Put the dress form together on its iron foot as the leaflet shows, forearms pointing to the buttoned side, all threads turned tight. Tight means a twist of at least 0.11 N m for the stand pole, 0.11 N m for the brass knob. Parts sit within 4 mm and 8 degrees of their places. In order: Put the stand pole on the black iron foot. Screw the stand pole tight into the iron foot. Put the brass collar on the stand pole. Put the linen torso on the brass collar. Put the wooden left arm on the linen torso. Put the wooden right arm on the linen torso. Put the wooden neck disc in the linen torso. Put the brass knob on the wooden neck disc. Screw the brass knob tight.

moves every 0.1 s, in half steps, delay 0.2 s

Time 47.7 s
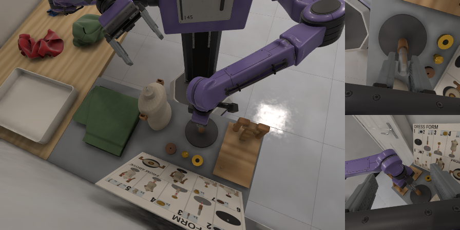C566 R470594333556536425418532453094e378611420 L506667311500600500477500403027e580598348

L500500500500428500500
L500500500500460500500
hold
L500500500500494500474
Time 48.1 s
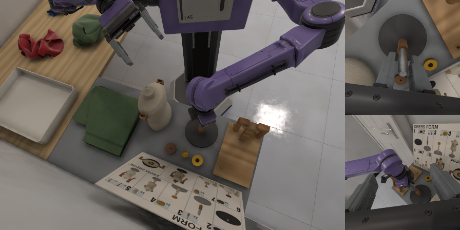C566 R470594333556536425418532453094e378611420 L506667311500600500539500408027e580600348

hold
hold
hold
hold
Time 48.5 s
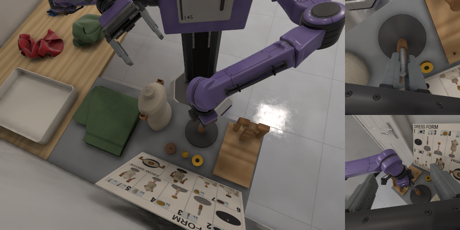C566 R470594333556536425418532453094e378611420 L506667311500600500546500411016e580600348

L500500500500528500500
L500500500500570500500
L500500500500612500500
L499500501500636500500
L499500501500648500500
L500500503500650500500
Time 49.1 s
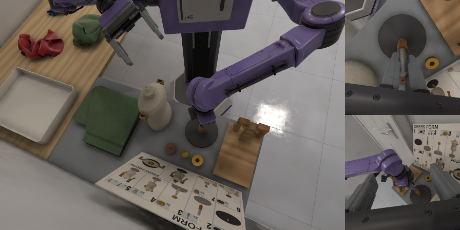C566 R470594333556536425418532453094e378611420 L506667311500600500521500402016e580599348

L500498503500652500500
L500498503500652500500
L500498503500654500500
L500498503500654500500
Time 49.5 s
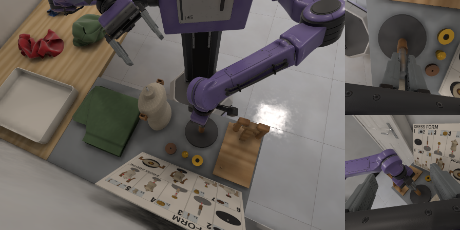C566 R470594333556536425418532453094e378611420 L506668311500600500447500415016e580598348

L500498503500654500500
L500498503500654500500
L501498501500638500500
L501498501500610500500
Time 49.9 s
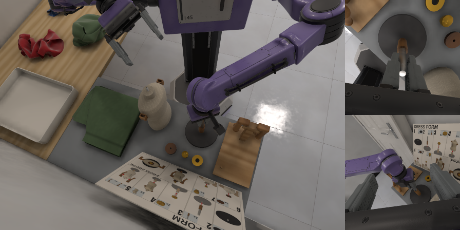C566 R469594333556536425418532453094e378611420 L506668311500600500402500479016e579597349

L501498501500578500500
L501500501500552500500
L501500501500532500500
hold
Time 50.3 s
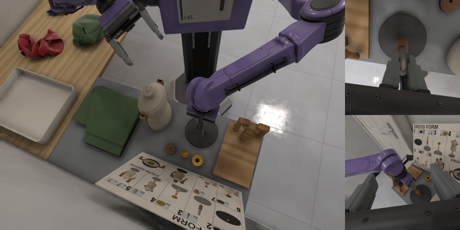C566 R469594333556536425418532453094e378611420 L506667311500600500409500542016e579596349

hold
hold
hold
L500500500500502500529
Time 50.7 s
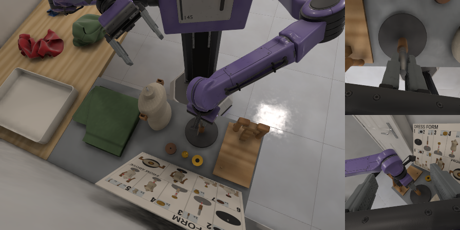C566 R470594333556536425418532453094e378611420 L506667311500600500415500553016e579595349

hold
hold
L500500500500500500500
hold
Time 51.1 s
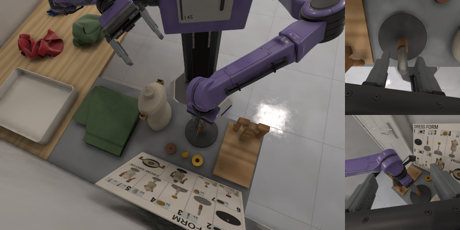C566 R470594333556536425418532453094e378611420 L506667311500600500416500554045e579595349

hold
L500478500
L500458500
L500434500
L500424497497498500500
L495434487496492502500
